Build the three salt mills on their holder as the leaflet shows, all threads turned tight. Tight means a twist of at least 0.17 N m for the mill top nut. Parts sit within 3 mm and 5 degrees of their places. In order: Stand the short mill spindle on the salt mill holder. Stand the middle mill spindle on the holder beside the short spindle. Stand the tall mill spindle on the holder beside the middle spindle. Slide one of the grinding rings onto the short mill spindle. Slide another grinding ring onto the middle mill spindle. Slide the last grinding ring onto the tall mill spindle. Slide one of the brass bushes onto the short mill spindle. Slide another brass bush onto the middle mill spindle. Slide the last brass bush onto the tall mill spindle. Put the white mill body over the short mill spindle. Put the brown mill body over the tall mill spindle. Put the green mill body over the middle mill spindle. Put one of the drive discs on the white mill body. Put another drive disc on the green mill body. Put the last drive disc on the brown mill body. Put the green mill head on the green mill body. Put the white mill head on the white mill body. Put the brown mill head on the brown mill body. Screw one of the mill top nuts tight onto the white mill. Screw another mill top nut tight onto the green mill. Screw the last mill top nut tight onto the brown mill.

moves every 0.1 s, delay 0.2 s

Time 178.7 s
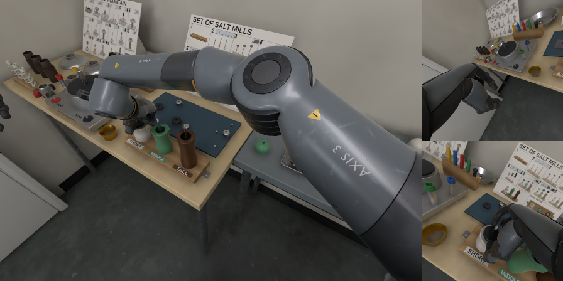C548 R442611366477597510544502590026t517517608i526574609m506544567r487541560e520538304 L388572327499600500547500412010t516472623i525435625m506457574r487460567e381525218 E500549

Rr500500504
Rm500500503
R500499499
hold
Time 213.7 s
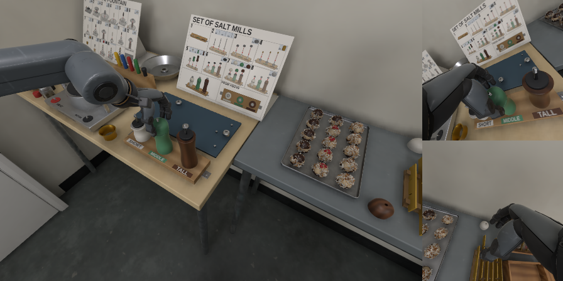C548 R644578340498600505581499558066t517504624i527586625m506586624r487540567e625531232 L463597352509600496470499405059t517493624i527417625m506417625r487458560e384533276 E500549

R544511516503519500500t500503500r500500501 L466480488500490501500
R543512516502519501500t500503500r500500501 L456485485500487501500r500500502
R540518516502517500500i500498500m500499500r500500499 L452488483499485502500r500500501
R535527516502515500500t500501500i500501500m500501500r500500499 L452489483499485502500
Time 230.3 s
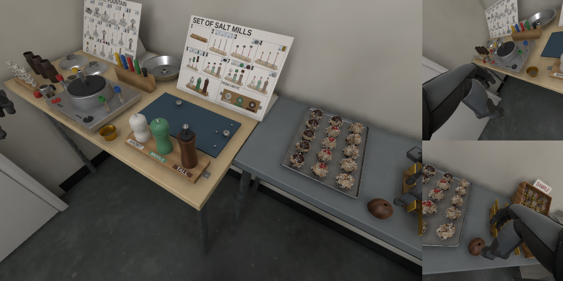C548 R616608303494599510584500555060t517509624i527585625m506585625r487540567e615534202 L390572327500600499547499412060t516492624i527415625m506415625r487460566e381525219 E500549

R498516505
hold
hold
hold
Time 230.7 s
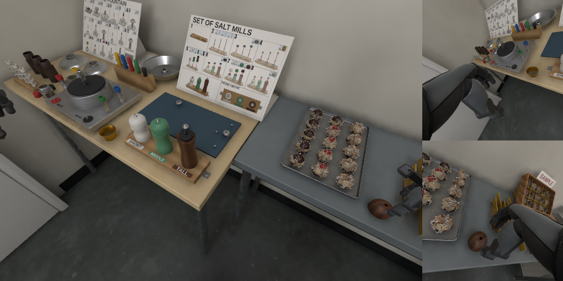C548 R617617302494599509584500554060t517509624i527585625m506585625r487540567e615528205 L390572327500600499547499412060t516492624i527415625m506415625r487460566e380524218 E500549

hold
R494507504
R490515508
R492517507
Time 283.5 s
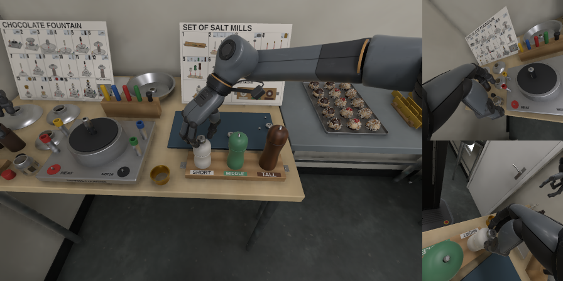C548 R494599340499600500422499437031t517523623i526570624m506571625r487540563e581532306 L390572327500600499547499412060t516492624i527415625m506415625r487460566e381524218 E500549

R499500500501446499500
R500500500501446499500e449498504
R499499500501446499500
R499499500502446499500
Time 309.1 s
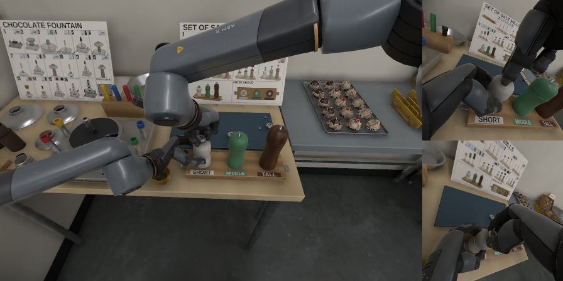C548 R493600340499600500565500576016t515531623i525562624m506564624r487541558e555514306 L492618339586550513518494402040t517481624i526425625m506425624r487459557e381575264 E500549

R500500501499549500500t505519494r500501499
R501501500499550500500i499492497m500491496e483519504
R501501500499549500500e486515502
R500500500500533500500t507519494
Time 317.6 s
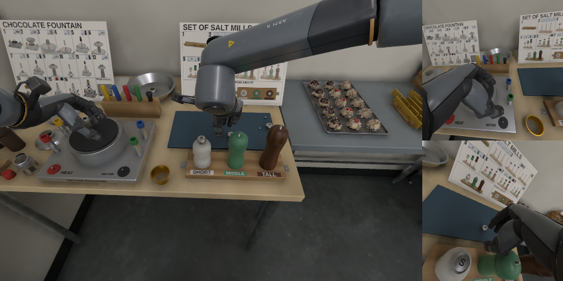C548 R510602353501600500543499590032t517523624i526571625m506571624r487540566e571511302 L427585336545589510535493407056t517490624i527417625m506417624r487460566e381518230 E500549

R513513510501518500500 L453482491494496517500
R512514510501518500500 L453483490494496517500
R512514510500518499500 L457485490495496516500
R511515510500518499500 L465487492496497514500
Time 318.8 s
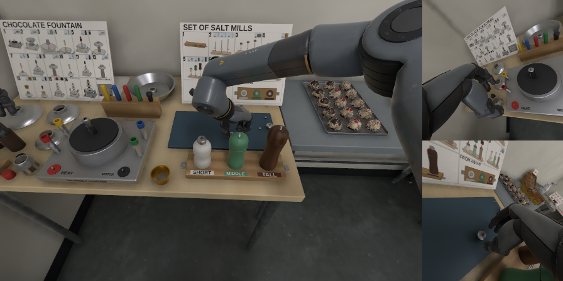C548 R519619366502600501585498553032t517523624i526571625m506571624r487540566e560527310 L389572328500600499547499412056t517490624i527417625m506417624r487460566e387512219 E500549

R500500501
R499500501
hold
hold
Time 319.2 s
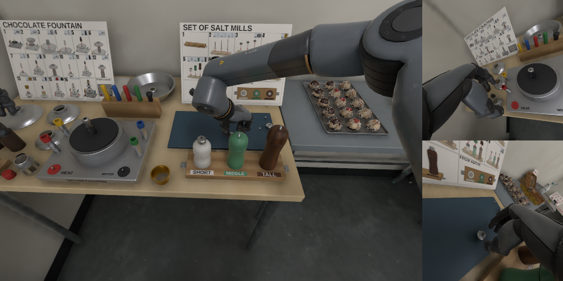C548 R519619366502600501585498553032t517523624i526571625m506571624r487540566e560527310 L389572328500600499547499412056t517490624i527417625m506417624r487460566e387512219 E500549

hold
R498507505
R496514510
R496517508
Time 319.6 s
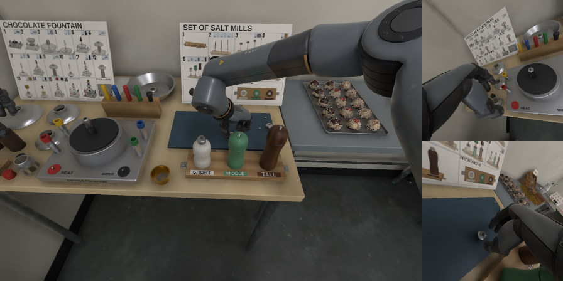C548 R519619366502600501585498553032t517523624i526571625m506571624r487540566e560527310 L389572328500600499547499412056t517490624i527417625m506417624r487460566e386512219 E500549

R497515504
R499508502
hold
R502503500
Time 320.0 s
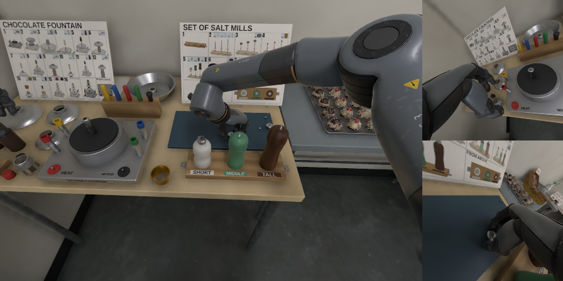C548 R517626369502600501585498553032t516523623i526571625m506571624r487540566e557532311 L390572328500600499547499412056t517490624i527417625m506417624r487460566e387512219 E500549

Rt500499500
R501503500500500500500t500503500i500497500m500497500
Rt500505500i499495500m500495500
Ri499495500
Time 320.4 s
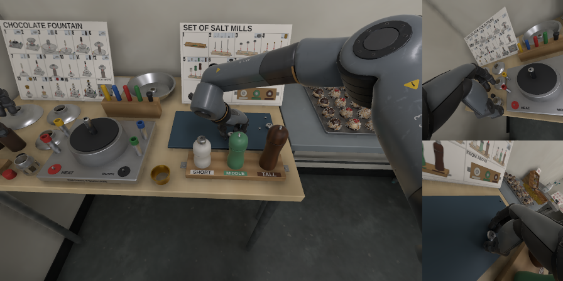C548 R517626369501600501585498553032t517522623i526571625m506571624r487540566e557532312 L390572328500600499547499412056t517490624i527417625m506417624r487460566e387512219 E500549

Rt500505500i499494500m500495500
Rt500506500i499494500m500495500
Ri499494500m500495500
Rt500507500i499494500m500495500
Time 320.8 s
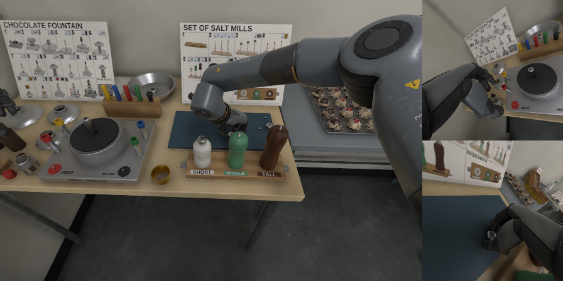C548 R517626369501600501585499553024t516524624i525565625m506565625r487540566e557532312 L390572328500600499547499412056t517490624i527417625m506417624r487460566e387512219 E500549

Rt501503499i500499499m500495500
Rt501507498i500497499m500499499
Rt501513497i500495498m500497498r500500498
Rt502520495i499492498m500495497r500500497
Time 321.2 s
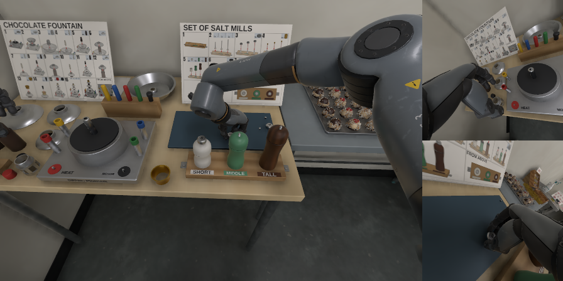C548 R517625369501600501585499553019t516525624i525561625m506560625r487540566e557532312 L390572328500600499547499412056t517490624i527417625m506417624r487460566e387512219 E500549

Rm500494497
R502501501i499491497m500493497r500500497
R502491501r500500497
R502479500500498499500
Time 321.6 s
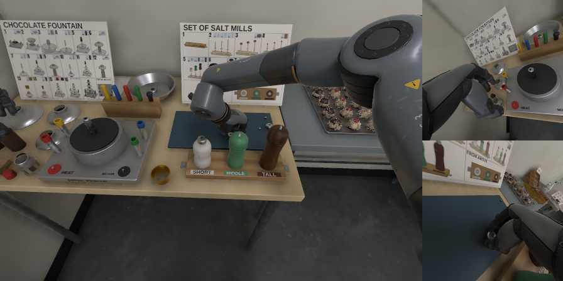C548 R517626369501600501585499553017t516527624i525560625m506561624r487540564e557532312 L390572328500600499547499412056t517490624i527417625m506417624r487460566e387512219 E500549

R500473496500493500500r500500497e508477494
R499474492500487500500
R499476491500483500500
R500478492500482500500r500501498 L500500499
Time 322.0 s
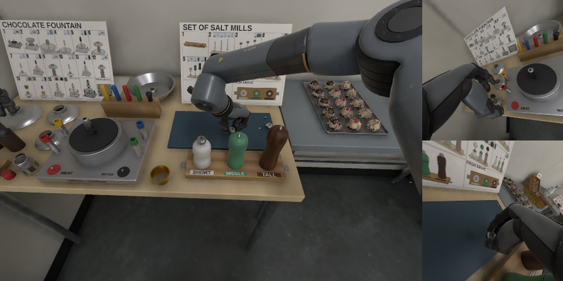C548 R517617368501600501581498559017t516528624i525560625m506560624r487541560e559527310 L389572328500600499547499412056t517490624i527417625m506417624r487460566e386512219 E500549

R501480492499482500500 L500500500
R501480491499482500500
R500479491500481500500r500501499
R500479491500481500500
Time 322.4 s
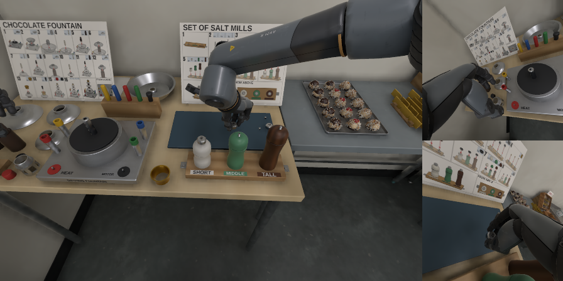C548 R517608364501600501562498579017t516528624i525560625m506560624r487541558e567517306 L389572328500600499547499412056t517490624i527417625m506417624r487460566e387512219 E500549

R500480491499482500500
R501480491499482500500
R501480492500482499500
R501479492500482500500 L501500501
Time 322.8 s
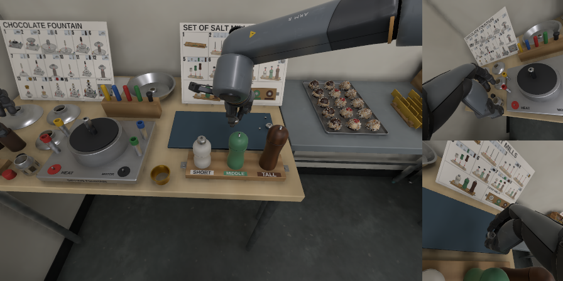C548 R517599360501600501537499593017t516528624i525560625m506560624r487542557e576511300 L389572328500600499547499412056t517490624i527417625m506417624r487460566e387512219 E500549

R501480491499482500500
R501481490499482500500
R501483489500482500500
R501485487500481500500
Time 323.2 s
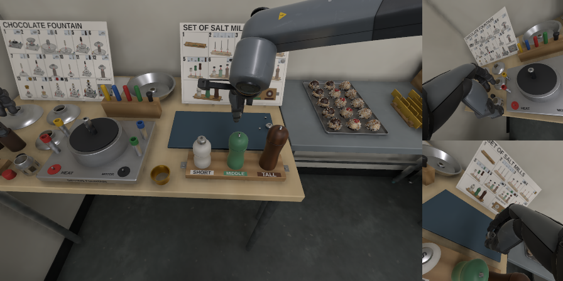C548 R518590357502600501510499599017t516528624i525560625m506560624r487542557e586508293 L390572328500600499547499412056t517490624i527417625m506417624r487460566e386512219 E500549

R500488485499481500500e519500484
R500491484499482500500e518501484
R501495481499482500500e519504485
R501497479499482500500e520506485
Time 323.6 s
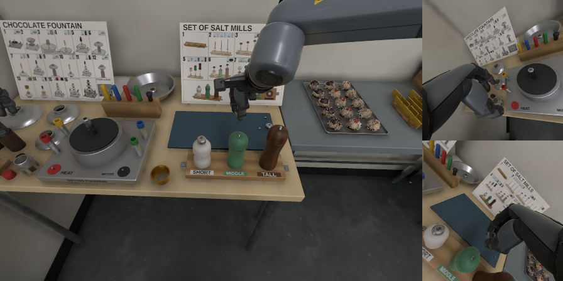C548 R518584351502600501482499598017t516528624i525560625m506560624r487542557e595507286 L389572328500600499547499412056t517490624i527417625m506417624r487460566e386512219 E500549

R501498479500482500500e519507485
R501500480500482501500e517508486
R501507485499487500500
R501513491499493500500
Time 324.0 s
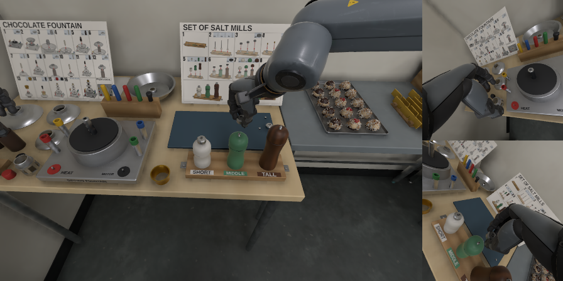C548 R518583342502600502456499590017t516528624i525560625m506560624r487542557e603509280 L389572328500600499547499412056t517490624i527417625m506417624r487460566e386512219 E500549

R499511496499497500500 L499500500
hold
L500500499
R500500500500500500500
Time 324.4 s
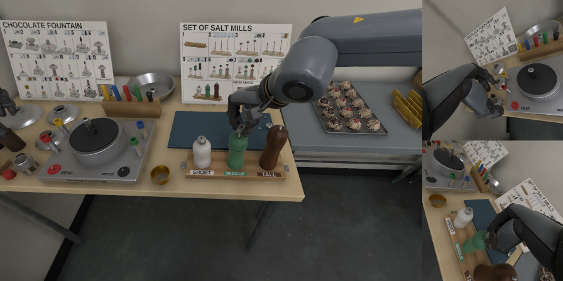C548 R518587338502600501447500585017t516528624i525560625m506560624r487542557e606512278 L389572328500600499547499412056t517490624i527417625m506417624r487460566e386512219 E500549

hold
R499503499500500501500
R497505499500499502500 L500500501
R498506499
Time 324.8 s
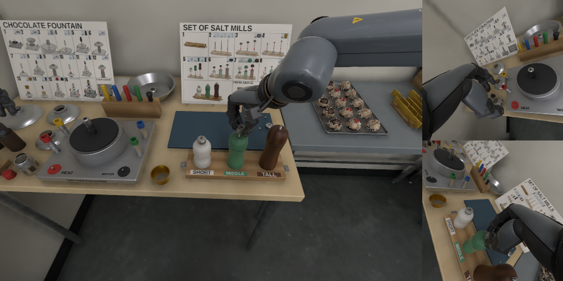C548 R518587338501600501447500585016t516528624i525560625m506560624r487542557e606512278 L389572328500600499547499412056t517490624i527417625m506417624r487460566e386512219 E500549

R499506500
R500504500
hold
hold
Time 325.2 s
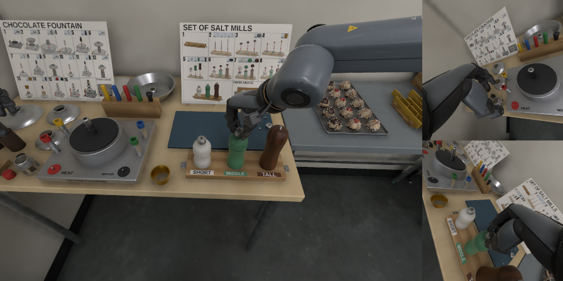C548 R517590338500600501446499584016t516528624i525560625m506560624r487542557e606513279 L389572328500600499547499412056t517490624i527417625m506417624r487460566e386512219 E500549

hold
Rt500509498i500496499m500497499
R500502500499503500500t500501500i500499500m500499500
R500502500499517500500
R499502500500532500500t500501500i500499500m500499500
R498501501500540500500
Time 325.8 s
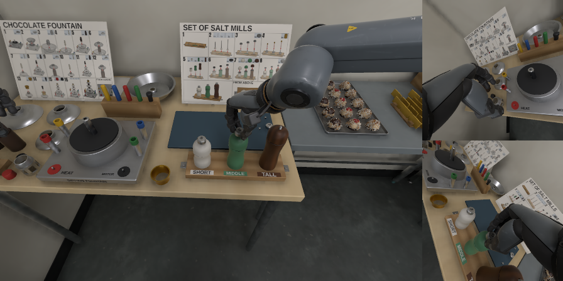C548 R517590338500600501447499585018t516527624i525560625m506561624r487542557e606513280 L389572328500600499547499412056t517490624i527417625m506417624r487460566e386512219 E500549

R497500502500543500500e463482520 L499500499
R498500502500545499500t500503499
R499500501500545499500
R500500501500545500500t501504499i500498499 L501500501
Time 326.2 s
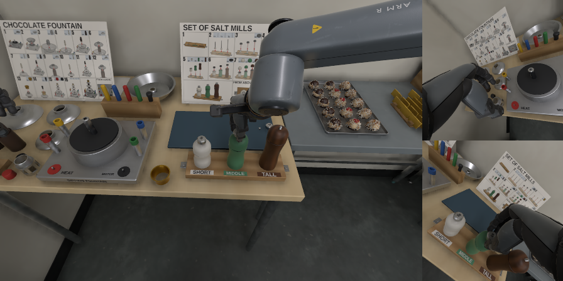C548 R517590339499600500499500600019t516525624i525561625m506561624r487542557e595506286 L389572328500600499547499412056t517490624i527417625m506417624r487460566e387512219 E500549

R500500502500545500500m500498499e460497519
R500500502500544499500t501504500
R500500501500544499500t501505499m500499499r500499505
R501501501500544500500t501507498i500496499m500498499r500498509
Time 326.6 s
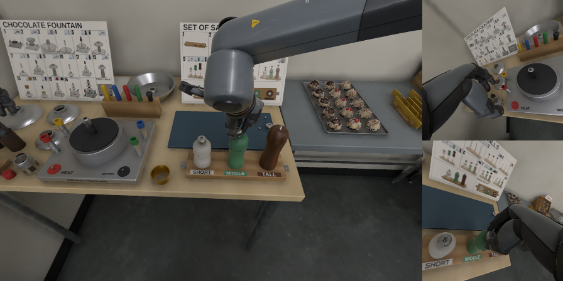C548 R517590339499600501562500579019t516526624i525561625m506561624r487542557e578503294 L390572328500600499547499412056t517490624i527417625m506417624r487460566e386512219 E500549

R501500501500544500500t501509498m500497499r500499505 L500499500
R502500501499544500500t500509498i500495498r500500499e480513511
R502501501499544500500t500510498i500494498m500496499r500500497
R501501501500543500500r500500497
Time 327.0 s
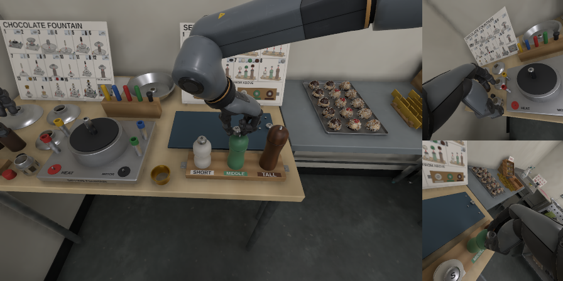C548 R517590340499600501597500523018t517527624i525561625m506561624r487541564e566508301 L390572328500600499547499412056t517490624i527417625m506417624r487460566e387512219 E500549

R502501501500543500500t501510498r500500497
R502501501500543500500
R502501500500544500500e504514506
R503501499500544501500t501509498r500501498
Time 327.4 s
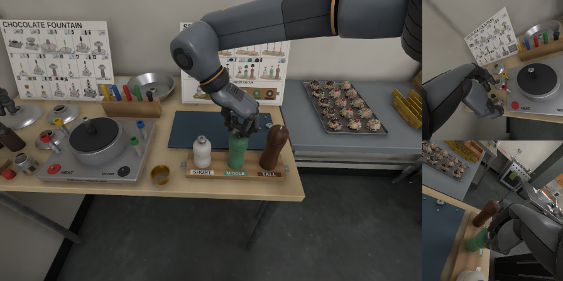C548 R517590340500600501591500458017t516527624i525560625m506561624r487541560e562514305 L390572328500600499547499412056t517490624i527417625m506417624r487460566e387512219 E500549

R503501499500543501500
R502501499500543501500
R502501500500544501500e523505497
R502501500500544501500i500495499r500501500
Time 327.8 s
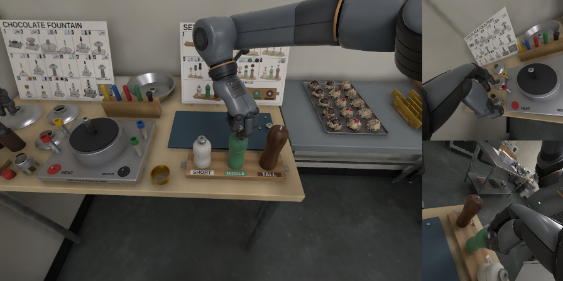C548 R518590340500600501546501411017t516527624i525560625m506561624r487542557e566520307 L389572328500600499547499412056t517490624i527417625m506417624r487460566e387512219 E500549

R502501499500544501500
R502501498500544501500t502508499
R501502498500544501500e533495484 L500500499
R501502498500544501500i500496499m500497499
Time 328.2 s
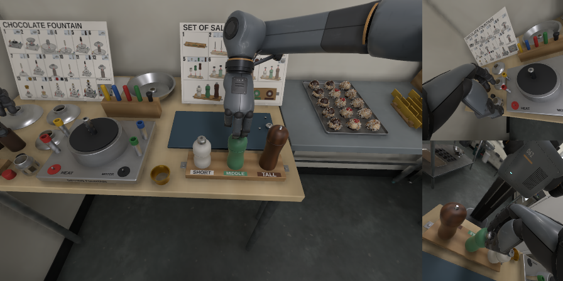C548 R518590340500600501481501402018t516527624i525560625m506561624r486543557e577521305 L389572328500600499547499412056t517490624i527417625m506417624r487460566e386512219 E500549

R500500498501544501500t501507498m500498499r500500501
R500499497501544500500t500506499i500497499r500499502
R499499497501543501500t500504499m500499499r500499503
R499499498501543501500m500498499r500499503
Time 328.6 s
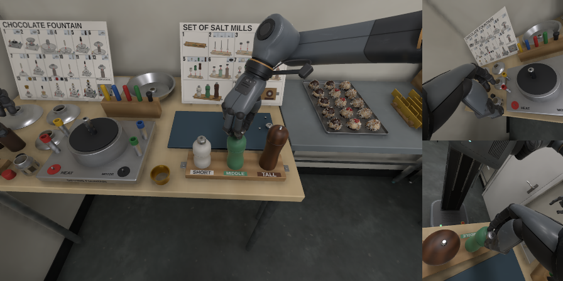C548 R519591339500600500424500435018t517527624i525561625m506561625r486543557e591519297 L389572328500600499547499412056t517490624i527417625m506417624r487460566e386512219 E500549

R499499498501544501500t500505499e519484472
R499499498501544501500t500507498e515484473
R498499498501543500500e513489477
R498499499501529501500i500496499m500497499r500500499
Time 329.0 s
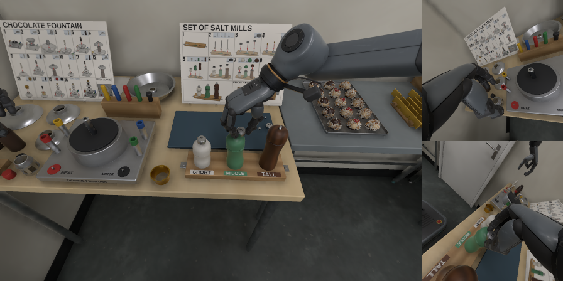C548 R518591338500600500400500495018t517526624i525561625m506561624r487542561e601514286 L389572328500600499547499412056t517490624i527417625m506417624r487460566e386512219 E500549

Rt501508499i500495499m500496499
R500499500t501510498r500501498
R500500500500500500500r500501498
Rt501509498r500501498 L501500501
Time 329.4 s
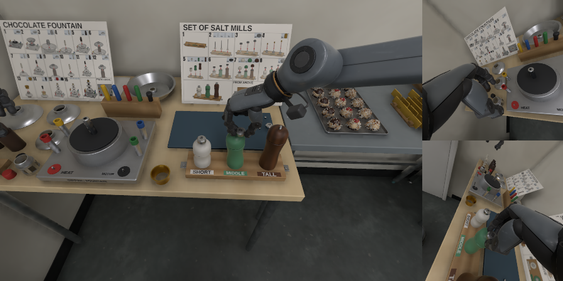C548 R518590338499600501407499537018t516527623i525561625m506561624r487542560e604511280 L389572328500600499547499412056t517490624i527417625m506417624r487460566e387512219 E500549

Rt501507499i500496499m500497499
Rt501506499
Rt501505499i500497499m500498499r500499501
Rt501503499i500498499m500499499
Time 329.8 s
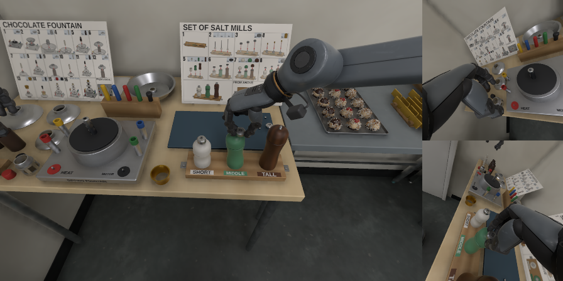C548 R518590338499600501407499537018t516527624i525561625m506561625r486543558e604511279 L390572328500600499547499412056t517490624i527417625m506417624r487460566e386512219 E500549

R500502501t500501500i500499500m500499500r500501500
R499504501t500499500i500501500m500501500r500501499
Ri500502500m500502500
R500501501500491499500t500499500i500503500m500503500
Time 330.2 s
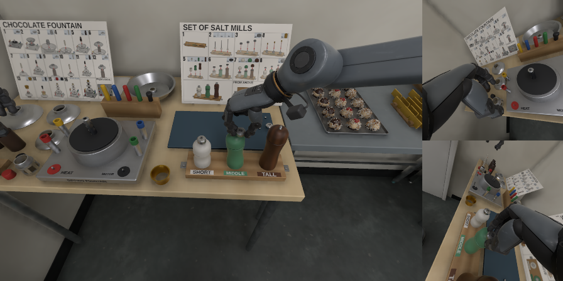C548 R518591338499600501407499537019t517526624i525561625m506561625r487542559e604511280 L390572328500600499547499412056t517490624i527417625m506417624r487460566e386512219 E500549

R501501501500471499500t500498500i500503500m500503500
R501501501500454499500t500494500i501511500m500508500r500499503 L499500500
R501501501500448500500i501511499r500498506
R500501501499447500500t500497499r500498507
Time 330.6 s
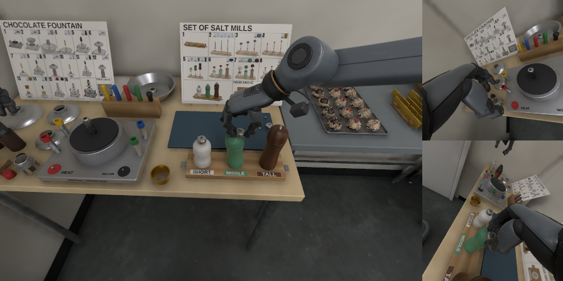C548 R518591339501600501402500518023t516524624i525563625m506564625r486543558e604515283 L390572328500600499547499412056t517490624i527417625m506417624r487460566e386512220 E500549

R499500501499446500500i500501500
R499500501500446499500t500501500i500498500r500499503e461508531
R500500500500446499500i500497500 L500500499
R500499500500446499500t500501500
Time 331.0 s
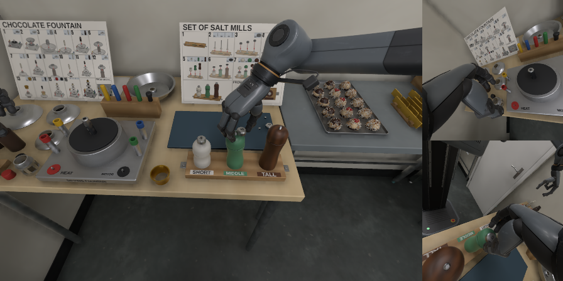C548 R518591339499600501418500442037t516519623i526574624m506571625r487541565e595523296 L389572328500600499547499412056t517490624i527417625m506417624r487460566e386512219 E500549

R500500501500447499500t500503500r500500501 L501500500
R500499501501447498500e460495513
R499499501501446498500
R499499501501446498500
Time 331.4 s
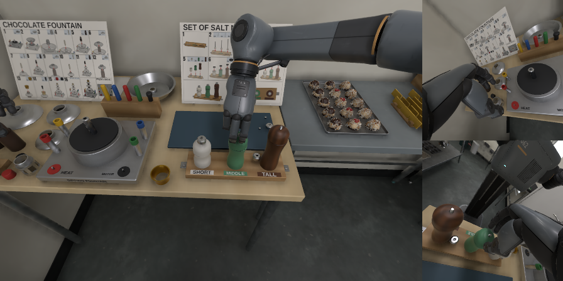C548 R518591339498600501485500401034t516521624i526571624m506571625r487540566e578526306 L390572328500600499547499412056t517490624i527417625m506417624r487460566e386512219 E500549

R499500500501446499500e476486500
R499499500501446499500e479475494
R499499500501446498500
R499498500501447499500
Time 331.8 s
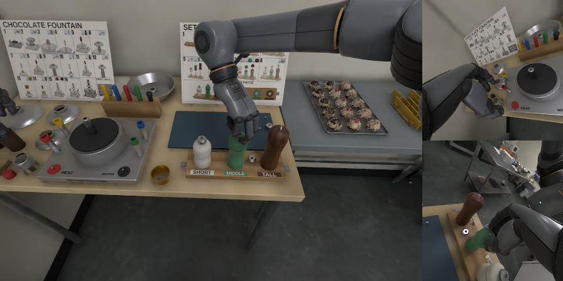C548 R518592340498600500561501421032t517523624i526571624m506571625r487540567e566522307 L390572328500600499547499412056t517490624i527417625m506417624r487460566e387512219 E500549

R500499500501447499500e504478489
R500499500501446499500
R500499499501446500500
R499499499500447500500
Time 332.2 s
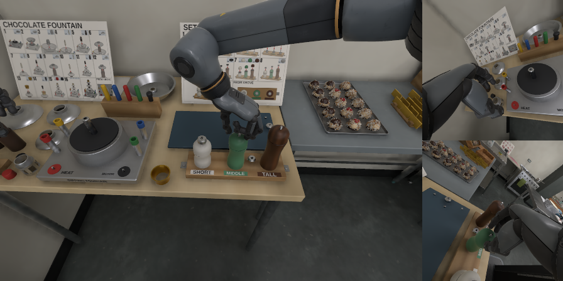C548 R518592340499600500599501490032t517523624i526571624m506571625r487540567e564512304 L390572328500600499547499412056t517490624i527417625m506417624r487460566e387512219 E500549

R500499499500447500500
R500499499500447500500
R500499499501447500500
R501500499501447500500
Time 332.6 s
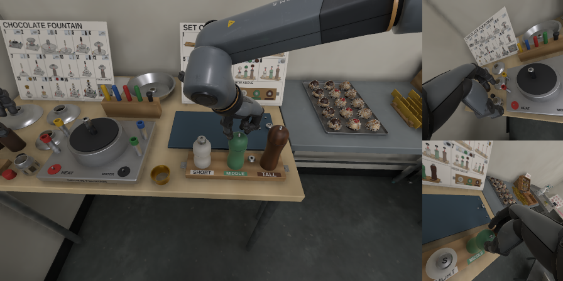C548 R517592339500600500575500566032t517523624i526571624m506571625r487540567e574506298 L390573328500600499547499412056t517490624i527417625m506417624r487460566e387512219 E500549

R501500498500447500500 L500499499
R501500499500449500500
R501500500500455501500
R501501499499460501500
